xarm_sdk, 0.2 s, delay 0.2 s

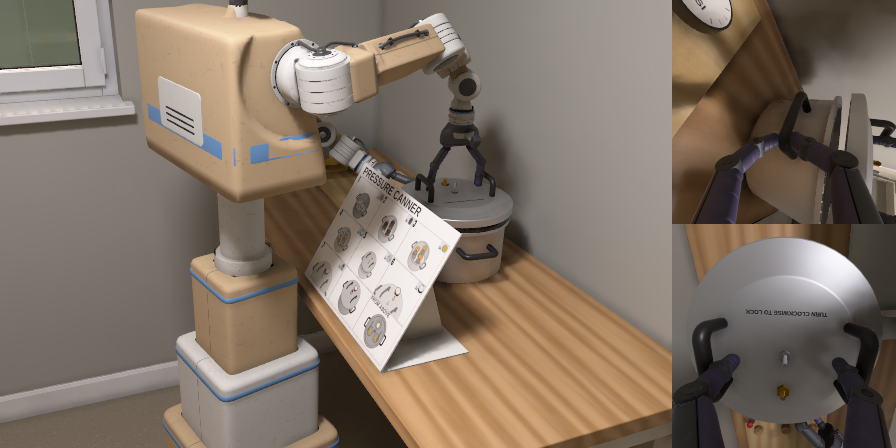R 502 -144 208, 0 0 -100, -94 34 0, 109, tips 0 -60 147, 0 65 149. L 525 15 92, 42 -75 -50, 24 -44 86, 7, tips 0 13 145, 0 -11 146. Base. Camera -668 -1266 801, 54 74 -40, 81 -59 1
right.set_servo_cartesian([501.5, -143.7, 207.6, 179.9, 0.0, -109.9])
right.set_gripper_position(732)
right.move_thumb(0.0, -59.8, 146.7)
right.move_index(0.0, 65.3, 149.3)
left.set_servo_cartesian([524.8, 14.8, 91.8, 120.2, -0.2, 29.3])
left.set_gripper_position(49)
left.move_thumb(0.0, 12.5, 145.4)
left.move_index(0.0, -11.3, 145.7)
base.move(0.0, 0.0, 0.0)

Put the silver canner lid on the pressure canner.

right.set_servo_cartesian([501.5, -143.3, 210.7, 179.9, -0.1, -109.9])
right.set_gripper_position(849)
right.move_thumb(0.0, -85.0, 137.5)
right.move_index(0.0, 101.1, 129.2)
left.set_servo_cartesian([524.7, 15.4, 91.5, 120.2, -0.1, 29.3])
left.set_gripper_position(0)
left.move_thumb(0.0, -12.3, 132.4)
left.move_index(0.0, 21.7, 124.8)
